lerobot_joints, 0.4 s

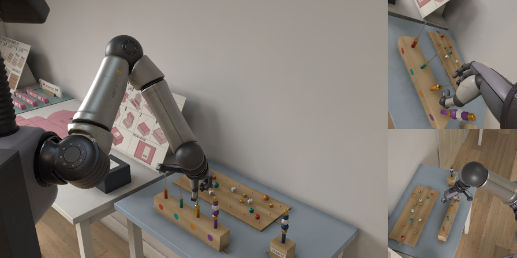R joints 135 3 -54 137 -61 54 44, 320 -374 118, -2 1 -100, 97 -22 -2, 21, tips 14 15 91, 14 62 92, 5 37 61, -8 34 54. Torso joints 786. Base. Camera -625 -527 764, 90 16 -41, 17 -99 -1
{"j1.pos": 134.6, "j2.pos": 3.5, "j3.pos": -53.8, "j4.pos": 136.7, "j5.pos": -61.1, "j6.pos": 54.2, "j7.pos": 43.5, "grip.pos": 26, "thumb_x.pos": 13.6, "thumb_y.pos": 15.3, "thumb_z.pos": 90.9, "index_x.pos": 13.6, "index_y.pos": 61.8, "index_z.pos": 92.0, "middle_x.pos": 5.3, "middle_y.pos": 36.5, "middle_z.pos": 61.0, "ring_x.pos": -8.2, "ring_y.pos": 33.8, "ring_z.pos": 54.2, "t1.pos": 785.6, "forward.pos": 0.0, "left.pos": 0.0, "turn_left.pos": 0.0}

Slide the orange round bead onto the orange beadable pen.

{"j1.pos": 132.6, "j2.pos": 8.9, "j3.pos": -54.8, "j4.pos": 117.0, "j5.pos": -73.0, "j6.pos": 49.0, "j7.pos": 60.0, "grip.pos": 27, "thumb_x.pos": 13.5, "thumb_y.pos": 14.4, "thumb_z.pos": 90.9, "index_x.pos": 13.1, "index_y.pos": 63.1, "index_z.pos": 91.9, "middle_x.pos": 5.3, "middle_y.pos": 36.5, "middle_z.pos": 62.2, "ring_x.pos": -8.2, "ring_y.pos": 33.6, "ring_z.pos": 54.6, "t1.pos": 786.0, "forward.pos": 0.0, "left.pos": 0.0, "turn_left.pos": 0.0}
